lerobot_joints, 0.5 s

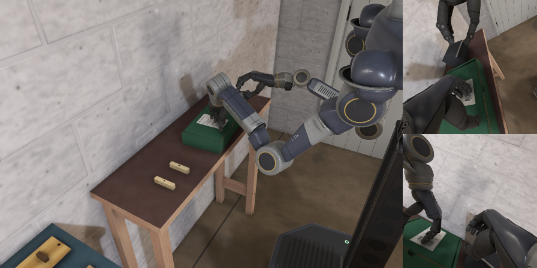R joints 37 -15 -32 123 27 -36 -22, 486 -144 156, 65 25 -72, 74 -2 67, 26, tips 15 26 124, 21 67 125, 3 67 125, -13 68 121, -27 69 110. L joints -2 42 -23 77 35 -91 -42, 522 1 77, 1 14 -99, -31 94 12, 56, tips 15 -11 125, 21 -81 125, 4 -82 125, -12 -83 122, -28 -85 109. Torso joints 619. Base. Camera 148 944 767, 36 -73 -58, -91 -42 -4
{"right_j1.pos": 37.0, "right_j2.pos": -15.3, "right_j3.pos": -31.6, "right_j4.pos": 123.3, "right_j5.pos": 27.3, "right_j6.pos": -35.8, "right_j7.pos": -21.9, "right_grip.pos": 27, "right_thumb_x.pos": 15.0, "right_thumb_y.pos": 26.1, "right_thumb_z.pos": 124.4, "right_index_x.pos": 20.6, "right_index_y.pos": 66.8, "right_index_z.pos": 125.1, "right_middle_x.pos": 3.4, "right_middle_y.pos": 67.2, "right_middle_z.pos": 125.2, "right_ring_x.pos": -12.9, "right_ring_y.pos": 68.1, "right_ring_z.pos": 121.3, "right_little_x.pos": -27.4, "right_little_y.pos": 69.4, "right_little_z.pos": 109.5, "left_j1.pos": -2.5, "left_j2.pos": 41.5, "left_j3.pos": -22.9, "left_j4.pos": 76.8, "left_j5.pos": 35.2, "left_j6.pos": -91.1, "left_j7.pos": -41.7, "left_grip.pos": 58, "left_thumb_x.pos": 15.1, "left_thumb_y.pos": -11.4, "left_thumb_z.pos": 124.6, "left_index_x.pos": 20.8, "left_index_y.pos": -81.5, "left_index_z.pos": 125.2, "left_middle_x.pos": 4.2, "left_middle_y.pos": -82.4, "left_middle_z.pos": 124.9, "left_ring_x.pos": -12.3, "left_ring_y.pos": -82.8, "left_ring_z.pos": 121.8, "left_little_x.pos": -27.8, "left_little_y.pos": -85.0, "left_little_z.pos": 109.3, "t1.pos": 619.3, "forward.pos": 0.0, "left.pos": 0.0, "turn_left.pos": 0.0}

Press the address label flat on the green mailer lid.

{"right_j1.pos": 37.0, "right_j2.pos": -15.4, "right_j3.pos": -31.6, "right_j4.pos": 123.4, "right_j5.pos": 27.3, "right_j6.pos": -35.8, "right_j7.pos": -22.0, "right_grip.pos": 27, "right_thumb_x.pos": 14.8, "right_thumb_y.pos": 26.2, "right_thumb_z.pos": 123.9, "right_index_x.pos": 20.5, "right_index_y.pos": 66.4, "right_index_z.pos": 125.1, "right_middle_x.pos": 3.4, "right_middle_y.pos": 67.2, "right_middle_z.pos": 125.2, "right_ring_x.pos": -12.8, "right_ring_y.pos": 68.1, "right_ring_z.pos": 121.2, "right_little_x.pos": -27.3, "right_little_y.pos": 69.4, "right_little_z.pos": 109.5, "left_j1.pos": -1.4, "left_j2.pos": 44.4, "left_j3.pos": -21.8, "left_j4.pos": 78.6, "left_j5.pos": 36.1, "left_j6.pos": -95.8, "left_j7.pos": -40.5, "left_grip.pos": 58, "left_thumb_x.pos": 15.4, "left_thumb_y.pos": -11.9, "left_thumb_z.pos": 124.1, "left_index_x.pos": 21.0, "left_index_y.pos": -83.3, "left_index_z.pos": 126.0, "left_middle_x.pos": 4.2, "left_middle_y.pos": -82.9, "left_middle_z.pos": 125.5, "left_ring_x.pos": -12.2, "left_ring_y.pos": -82.2, "left_ring_z.pos": 121.8, "left_little_x.pos": -27.7, "left_little_y.pos": -85.0, "left_little_z.pos": 109.3, "t1.pos": 619.2, "forward.pos": -0.1, "left.pos": 0.1, "turn_left.pos": 0.0}
